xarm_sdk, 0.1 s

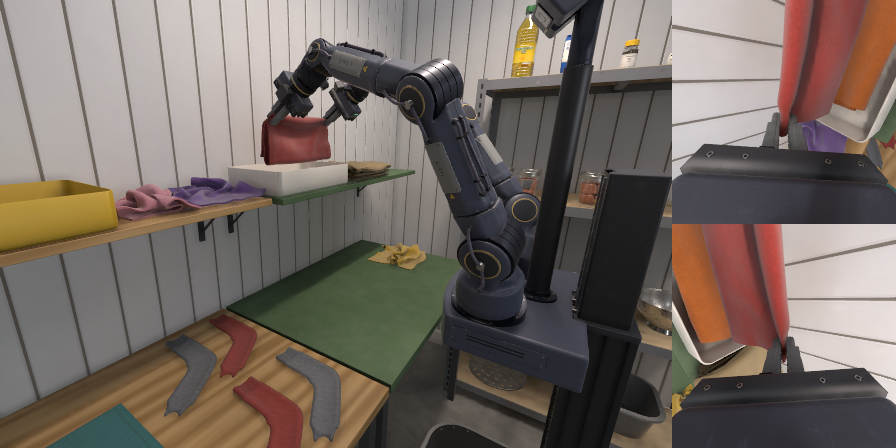R 652 -12 632, 81 0 -59, 59 0 81, 7. L 652 234 631, 81 0 -59, -59 0 -81, 10. Base. Camera -37 904 585, 56 -79 -27, -82 -58 1
right.set_servo_cartesian([651.9, -11.9, 632.1, 126.1, 0.3, 90.1])
right.set_gripper_position(54)
left.set_servo_cartesian([651.6, 233.7, 630.8, -126.0, 0.2, -89.9])
left.set_gripper_position(81)
base.move(0.0, 0.0, 0.0)

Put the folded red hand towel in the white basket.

right.set_servo_cartesian([698.9, -11.9, 620.7, 123.6, 0.0, 90.1])
right.set_gripper_position(31)
left.set_servo_cartesian([698.5, 233.6, 619.1, -123.4, -0.1, -89.9])
left.set_gripper_position(43)
base.move(-0.1, 0.0, 0.0)
